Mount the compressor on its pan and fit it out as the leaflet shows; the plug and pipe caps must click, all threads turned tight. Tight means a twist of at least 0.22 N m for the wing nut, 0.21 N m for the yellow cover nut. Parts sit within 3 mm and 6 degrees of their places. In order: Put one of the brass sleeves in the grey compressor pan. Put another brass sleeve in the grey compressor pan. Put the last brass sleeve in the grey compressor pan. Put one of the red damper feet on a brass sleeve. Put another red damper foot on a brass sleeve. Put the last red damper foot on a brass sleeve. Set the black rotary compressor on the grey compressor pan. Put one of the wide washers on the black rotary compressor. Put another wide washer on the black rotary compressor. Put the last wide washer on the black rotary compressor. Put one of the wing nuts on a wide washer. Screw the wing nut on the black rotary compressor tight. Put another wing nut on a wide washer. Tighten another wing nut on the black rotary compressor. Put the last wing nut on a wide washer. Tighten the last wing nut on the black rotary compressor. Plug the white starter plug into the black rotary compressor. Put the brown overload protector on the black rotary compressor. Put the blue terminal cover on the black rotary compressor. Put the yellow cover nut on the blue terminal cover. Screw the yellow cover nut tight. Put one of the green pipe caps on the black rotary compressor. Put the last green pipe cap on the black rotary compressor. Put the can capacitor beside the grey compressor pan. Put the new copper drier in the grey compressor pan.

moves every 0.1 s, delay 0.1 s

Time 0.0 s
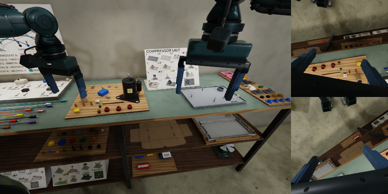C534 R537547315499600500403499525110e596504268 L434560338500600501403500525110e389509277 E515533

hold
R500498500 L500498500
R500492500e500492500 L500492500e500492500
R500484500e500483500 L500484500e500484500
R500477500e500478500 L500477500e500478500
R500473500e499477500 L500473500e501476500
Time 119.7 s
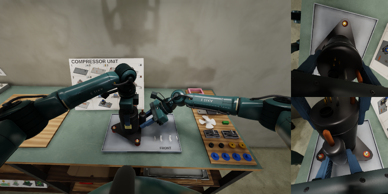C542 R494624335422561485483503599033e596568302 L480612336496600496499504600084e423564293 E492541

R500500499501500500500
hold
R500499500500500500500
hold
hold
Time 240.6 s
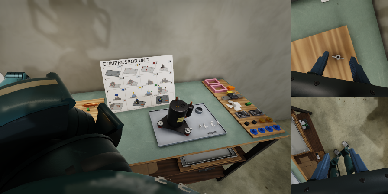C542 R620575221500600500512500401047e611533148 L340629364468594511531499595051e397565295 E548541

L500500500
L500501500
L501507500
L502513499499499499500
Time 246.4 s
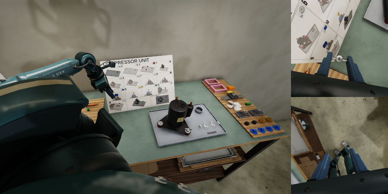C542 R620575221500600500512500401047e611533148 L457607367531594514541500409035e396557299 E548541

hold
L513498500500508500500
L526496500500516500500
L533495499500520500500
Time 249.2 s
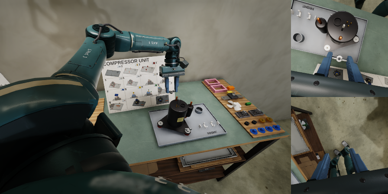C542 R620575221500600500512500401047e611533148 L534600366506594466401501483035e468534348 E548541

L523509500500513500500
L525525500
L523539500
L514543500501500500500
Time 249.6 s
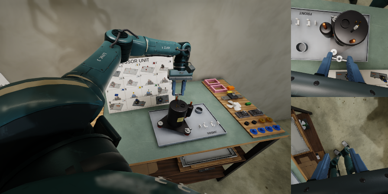C542 R620575221500600500512500401047e611533148 L544609367502594465400500495035e481540347 E548541

L506539500
L501530500
L500522500
L500511500
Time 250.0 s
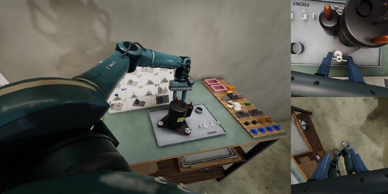C542 R620575221500600500512500401047e611533148 L545622367502594466400500495035e485547346 E548541

hold
hold
hold
L500505499499500500500
L500510497
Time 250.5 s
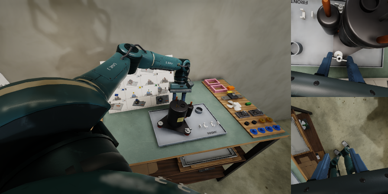C542 R620575221500600500512500401047e611533148 L545623367502594466400500495035e485548346 E548541

L500512497
L500510499
L500507500
L500506500
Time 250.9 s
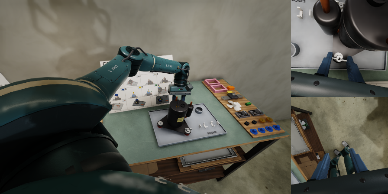C542 R620575221500600500512500401047e611533148 L545628366502594465400500495035e486550346 E548541

L500505500
L500505500
Le502497499
hold
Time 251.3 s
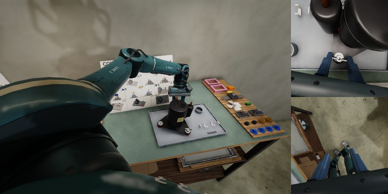C542 R620575221500600500512500401047e611533148 L545630366502594466400500495035e487551345 E548541

hold
hold
L499501499
L499502499500502500500
L499502499500508500500
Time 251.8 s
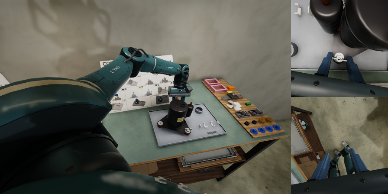C542 R620575221500600500512500401047e611533148 L545630366502594466400500495035e487550345 E548541

L499502499500515500500
L499502499500519500500
L499502499500518500510
L499502499500512500509
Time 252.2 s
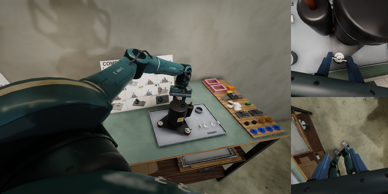C542 R620575221500600500512500401047e611533148 L545630366494594466402500519039e492552344 E548541

hold
hold
L500500500500499500500
L501499497500492500500
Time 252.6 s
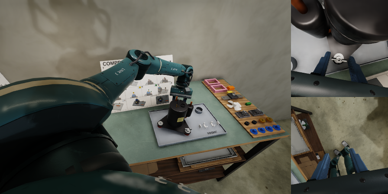C542 R620575221500600500512500401047e611533148 L545630366493594467403500523044e493552344 E548541

L502499495500485500500
L506498496500481499500
L509499499500480500500
L507500505500481500500
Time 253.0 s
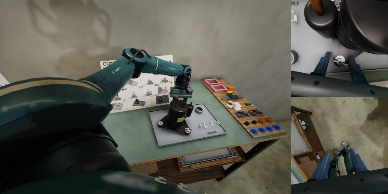C542 R620575221500600500512500401047e611533148 L547630365501594466400500498045e489551345 E548541

L505500509499481499500
L503500514500481499500
L501500518500481499500
L502500518500481500500
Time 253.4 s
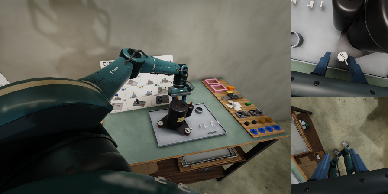C542 R620575221500600500512500401047e611533148 L547630370511594467404500470044e486552346 E548541

L505501515500481500500
L509501512500481500500
L510500510500481500500
L511500504500481499500
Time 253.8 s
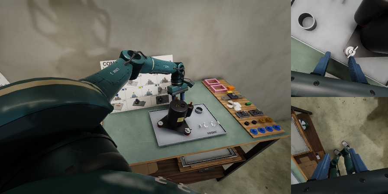C542 R620575221500600500512500401047e611533148 L550630375519594471416500445044e487553345 E548541

L510500498500482500500
L510500491500489500500
L511500487e500494500
L509500484e499492500
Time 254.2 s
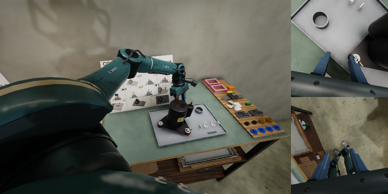C542 R620575221500600500512500401047e611533148 L554630373524594474427500432044e485551346 E548541

L504500483500500500500
L494500485
L489500487
L485500492
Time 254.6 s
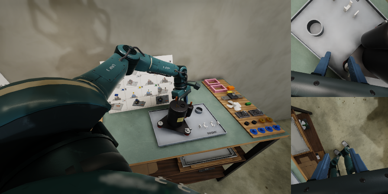C542 R620575221500600500512500401047e611533147 L554630367525594475427501432043e481548347 E548541

L482501497
L483501506
L483502510
L485502516
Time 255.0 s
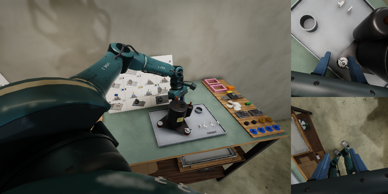C542 R620575221500600500512500401047e611533148 L548630368524594474427500432044e476548348 E548541

L491501517
L500500515
L508500513
L513500511
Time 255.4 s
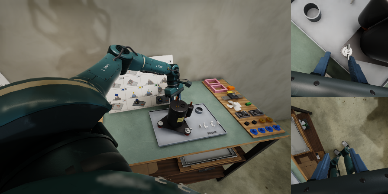C542 R620575221500600500512500401047e611533148 L546631374524594474427500432044e479550347 E548541

L516500508
L516500500
L516500492
L514500487
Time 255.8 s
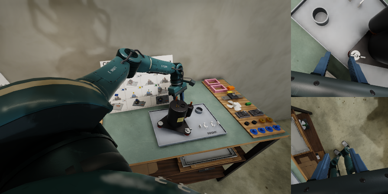C542 R620575221500600500512500401047e611533148 L552631375524594474427500432044e485551346 E548541

L512499484
L506499483
L499500485
L496501491
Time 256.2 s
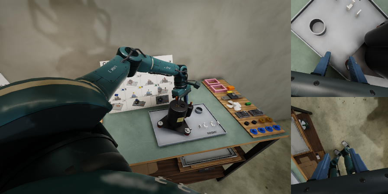C542 R620575221500600500512500401047e611533148 L555631369524594475427500432043e483550346 E548541

hold
hold
L493501493
L488501490
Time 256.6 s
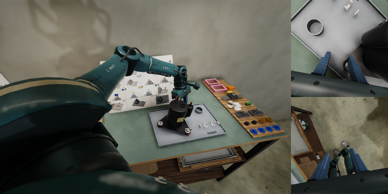C542 R620575221500600500512500401047e611533147 L554631369524594475427501432043e482550346 E548541

L483501493
L483501503
L483502509
L483502513
